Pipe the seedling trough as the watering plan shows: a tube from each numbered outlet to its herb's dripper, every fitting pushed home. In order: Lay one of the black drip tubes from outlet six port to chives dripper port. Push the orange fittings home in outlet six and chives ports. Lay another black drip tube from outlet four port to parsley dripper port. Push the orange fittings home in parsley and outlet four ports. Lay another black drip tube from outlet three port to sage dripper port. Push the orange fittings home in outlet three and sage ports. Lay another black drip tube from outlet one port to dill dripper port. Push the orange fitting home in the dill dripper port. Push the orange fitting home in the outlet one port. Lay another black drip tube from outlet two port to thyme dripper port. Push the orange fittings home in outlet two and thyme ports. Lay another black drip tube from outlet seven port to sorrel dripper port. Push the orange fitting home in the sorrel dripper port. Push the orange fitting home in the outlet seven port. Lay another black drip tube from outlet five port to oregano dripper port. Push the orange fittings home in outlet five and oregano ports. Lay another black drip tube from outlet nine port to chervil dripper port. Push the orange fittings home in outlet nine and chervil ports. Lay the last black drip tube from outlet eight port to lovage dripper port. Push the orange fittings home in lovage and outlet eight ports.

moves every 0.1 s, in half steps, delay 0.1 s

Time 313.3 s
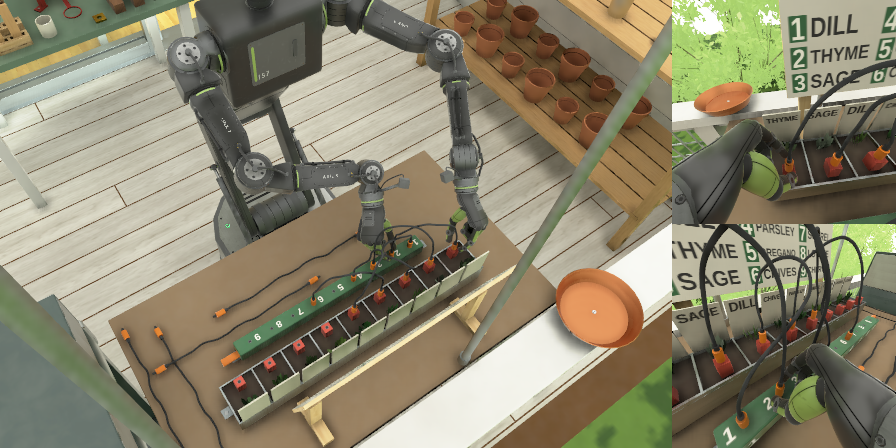C557 R546834443545587480461499408014t515527624i515567625m506544568r490540559l479539554e458783469 L586821441466587465430501571015t515474624i515432625m507457566r490460559l479461554e577757549

R500494500508500513500m500500505r500500503l500500502e519480505 L498492498513500492500t500499500i500502500m500500506r500499505
Rm500500505r500500502l500500502 Lm500500505r500501505l500499503
Rr500500502 Lt500499500m499499504l500500503
R496496501m500500502r500500502 L496496503500500498500r500500502l500500502
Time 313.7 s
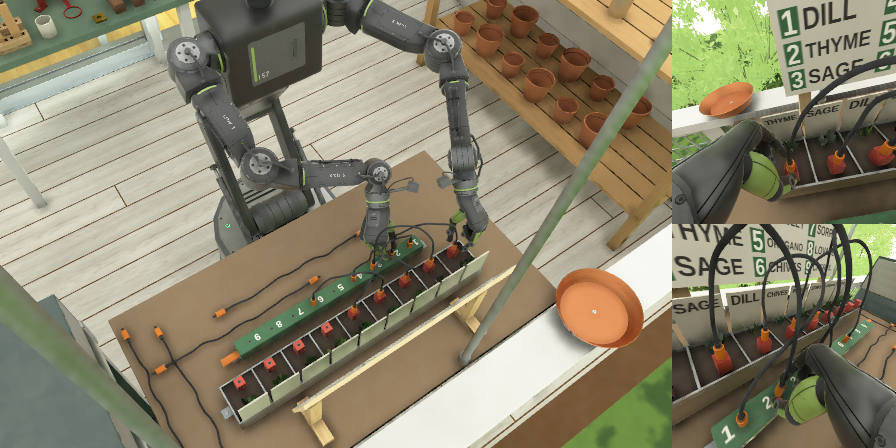C557 R546834443539590484461500408013t515527624i515566626m507543573r490540563l478539557e461780469 L586821441469590470430500571013t515473624i515433625m507457573r490460565l479460558e576755547

Rr500500502l500500502 L496496503r500500501l500500502
Rr500500502 Lm500500501
R496498499502500500500r500500502
R495498497511500496500l501500501 L494496499495500497500
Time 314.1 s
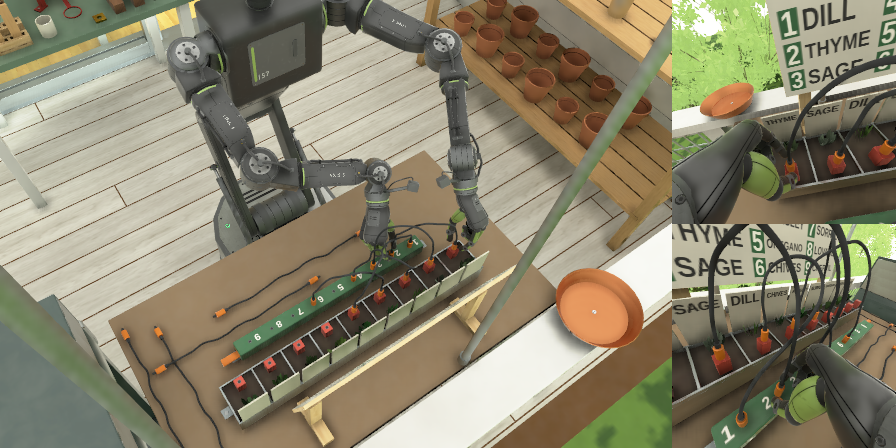C557 R546834443539590484461500408013t515527624i515566626m507543574r490540565l478539559e461780469 L586821441470591470430500571013t515473624i515433625m506457574r490460566l478460559e576755547

R495496495519500490500 L490496500493500493500
R495496497515500493500 L490498500495500495500e497490496
R496498499 L494498501e497498494
Le498502498
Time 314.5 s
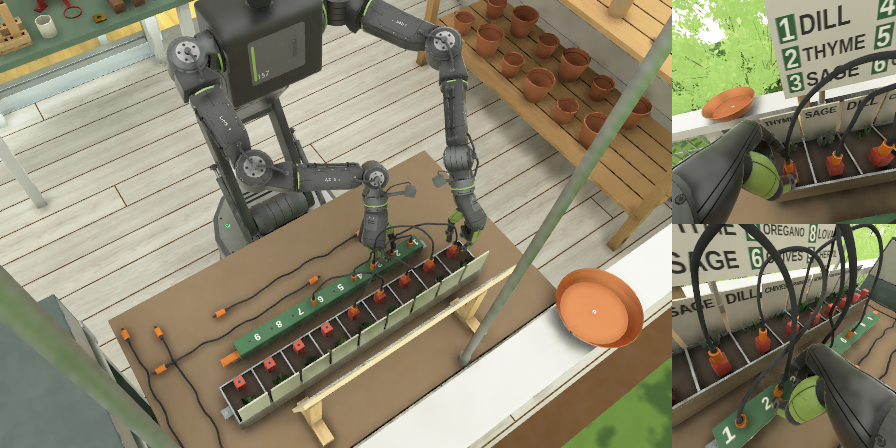C557 R545834442543590493461511409013t515527624i515566626m507543574r490540566l479539559e458780467 L586820441473590467430505571013t515473624i515433625m506457574r490460566l478460560e576754548

hold
hold
hold
hold
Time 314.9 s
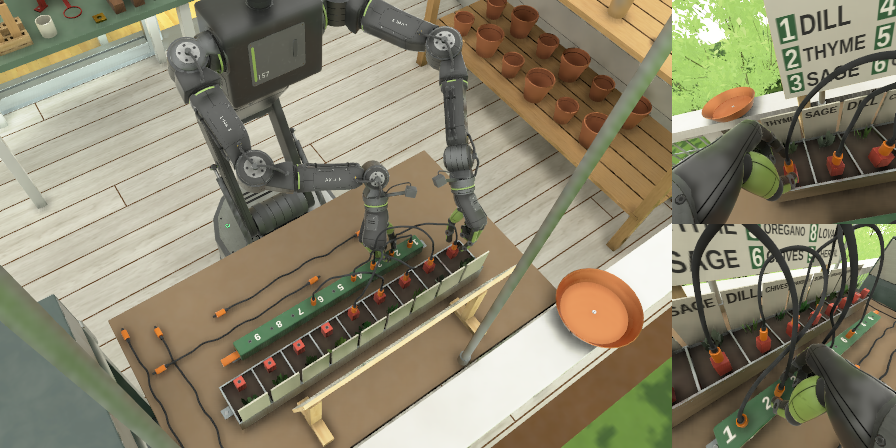C557 R546834442543590493461511409013t515527624i515566626m507543574r490540566l479539559e458781467 L586820441473590467430505571013t515473624i515433625m506457574r490460566l478460560e576753548

hold
hold
hold
R498498500504500497500t500502500i500496500 L496498501502500502500t500497500i500503500
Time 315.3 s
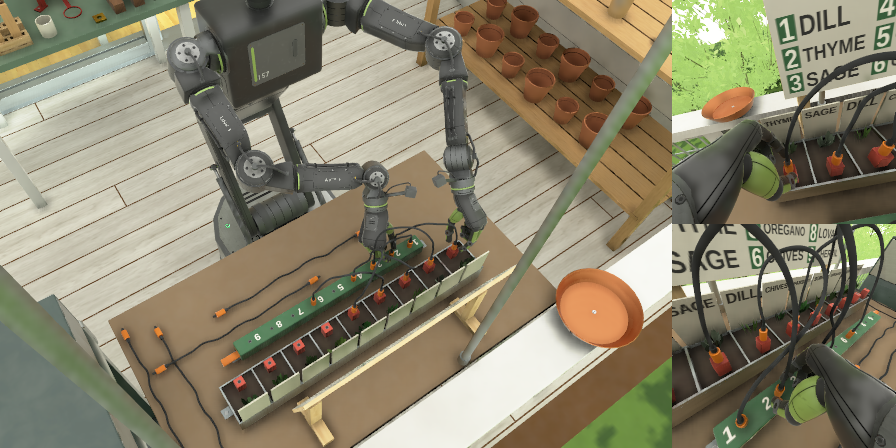C557 R546834442543590493461511409013t515527624i515566626m507543574r490540566l479539559e458781467 L586820441473590467430505571013t515473624i515433625m506457574r490460566l478460560e576753548

R496498501506500497500t500504500i500495500 L496498501505500505500t500496500i500504500
R496498499i500495500 L496498501505500503500t500496500i500504500
Rt500503500i500494500 Lt500496500i500504500
Rt500503500i501494500 Lt499496500i500504500
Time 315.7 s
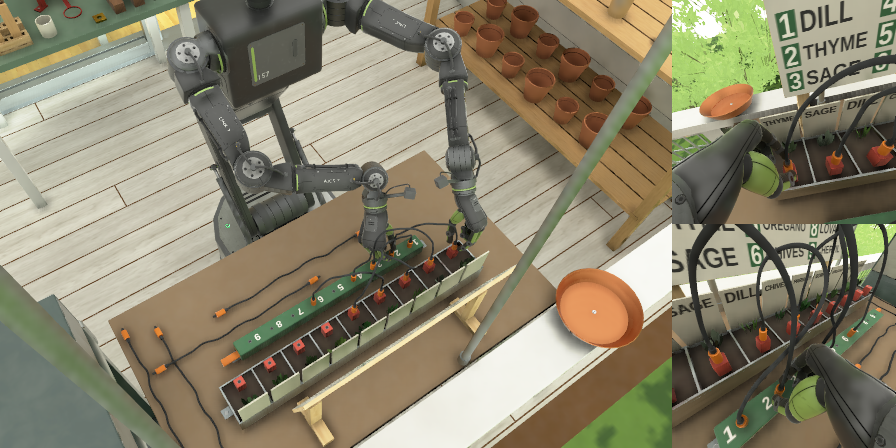C557 R546834442544590495461514409006t515531624i515561626m507543574r490540566l479539559e457781467 L586821441471591469430501571006t515468624i516438625m506457574r490460566l478460560e575754547

Rt500503501i501494500 L496496501500500500500i500504500
Rt500501500i500499499 Lt500496500i501505500
Rt502515496i503483494m500500499r500500499l500500499 L496498501t501494498i501507498
Rt503531487i506468484m500500497r500500497l500500497 L496500503t503478492i504521491m500500497r500500498l501500498
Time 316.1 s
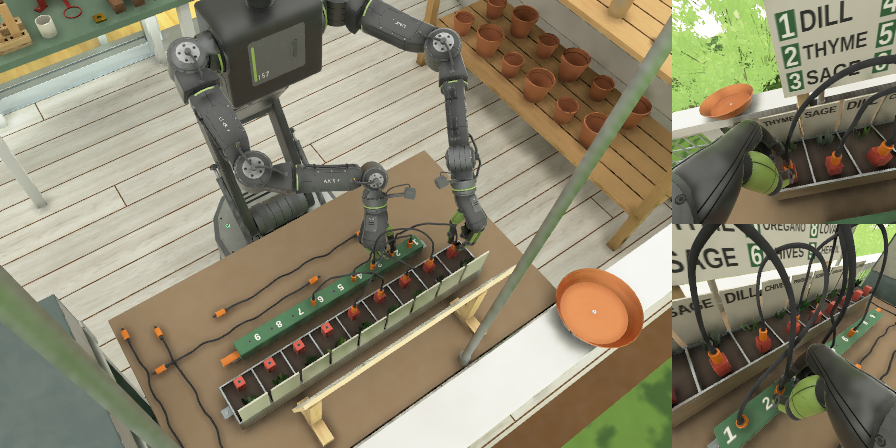C557 R546834442544590495461514409003t515532624i516557626m507543574r490540566l479539559e457781467 L586821441470591470430501571002t515466625i516441626m506457574r490460566l478460560e575754547

R496502501t506541478i509459475 L496502503t505465482i507533481r500500497
R496504503t505540479m500500497r500500497 L496502503t505462479i507536478m500500497l501500497
R496506503498500500500t505536482i507464479m500500497r500500497l501501498 L496504503t505462479i507536478m500500497r500500497
R499508508487500506500t506539479i509461475m500500497l501501498 L498508502m500500497r500500497l500500498
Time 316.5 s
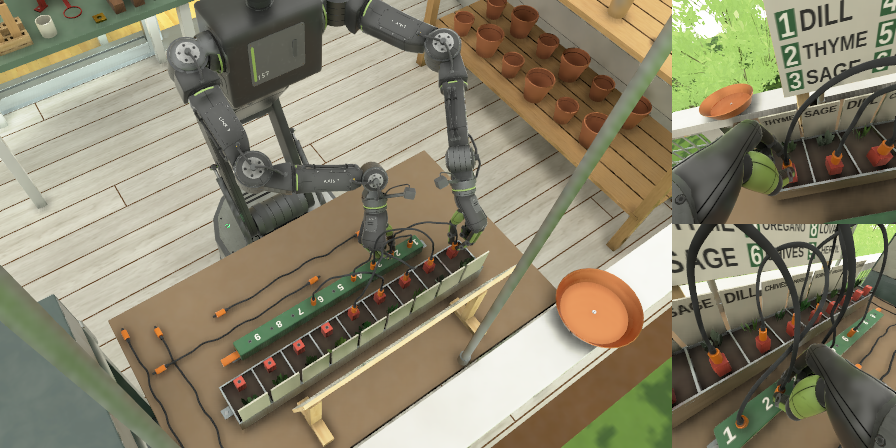C557 R546834442544590494461513409000t515534624i516555625m507543571r490540563l479539557e457781467 L586821441470590469430501571000t515464624i516442625m506456571r490460563l479460557e575754547

R502510512477500510500i509460475m500500497r500500497l501501498 L501510504502500502500m500500497r500500497l500500498
R504510509483500509500m500500497r500500497l500500498 Lm500500497r500500497l500500498
R501510504493500505500m500500497l500500498
R498510502m500500497r500501497l500500498 Lm500500497r500499497l500499498
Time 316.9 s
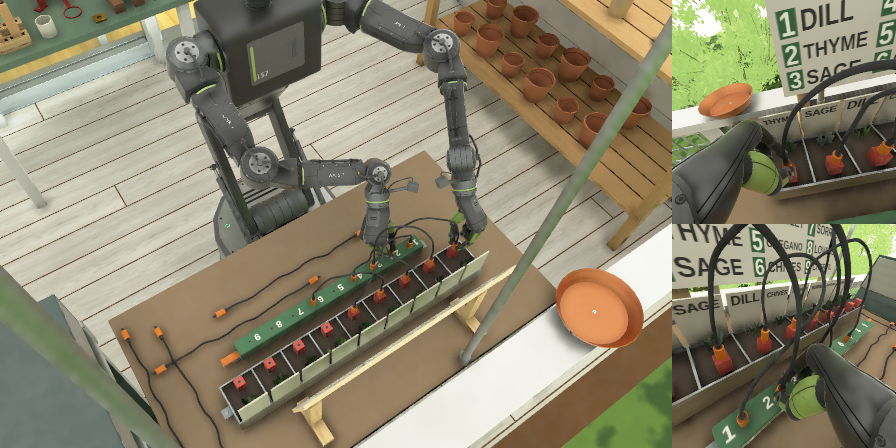C557 R546834443540590483461500408000t515535624i516557626m507544566r490540559l479540553e461781470 L586821441469590469430501572000t515463623i516442625m506456567r490460559l479460554e575755546

hold
Rm500501498l500501499 Lt506463480m500500497l500499498
hold
Rm500501498r499501499l500501499 Lm500499498r499499499l500499498
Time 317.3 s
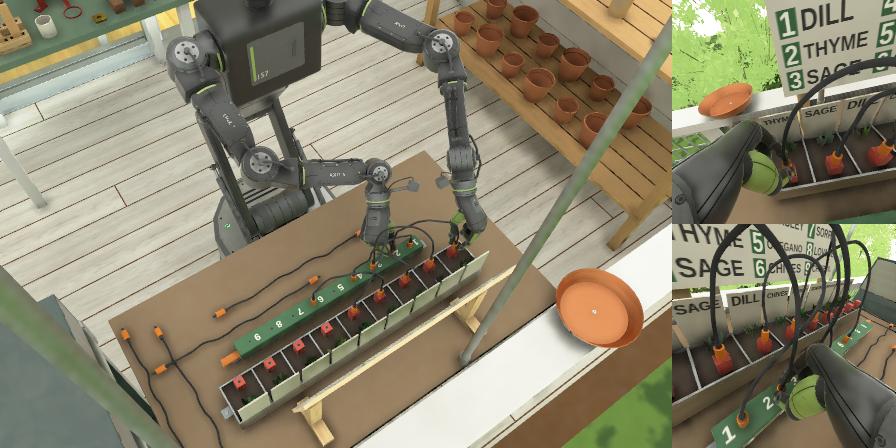C557 R546834443540590483461500408000t515536623i516557626m507544564r490541557l479541552e461781470 L586821441469590469430501571000t515463623i516442625m506456565r490459557l478459552e575755546

hold
hold
R496504501t504529487i507467483r500501500 L496502501t504471486i505529485r500499499
R496498499500500500500t501510497i502488496 L494498499500500500500t501490497i501511497r501500500
Rt500499500i500501500r500499500 L492498499t500501500i500499500
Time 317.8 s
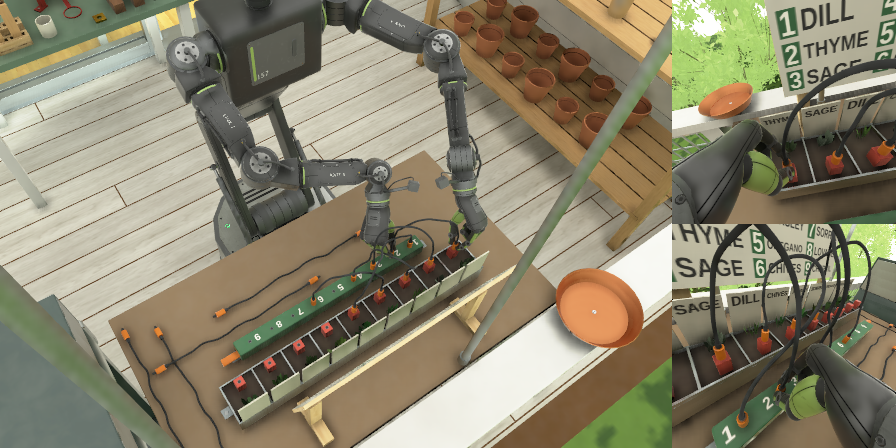C557 R546834443539590483461500408001t515535624i516557626m507545562r490542556l478541551e461781470 L586821441469590470430500571000t515464624i517442625m506455563r490458556l478458551e575755546

R496498501t500497500i500503500m500500501r500499500 L494496503t500503500i499497500r500501501l500500501
R494498501t500496500i499505500 L499496506t500505500i500496500
R491498504502500500500t500492500i499510499m500498504r500500503l500499504 L506494509502500500500t500508500i499493499m500502504r500502503l500501501
Rm500497505r500499504l500499503 Li499494500m500501503r500501506l501503503
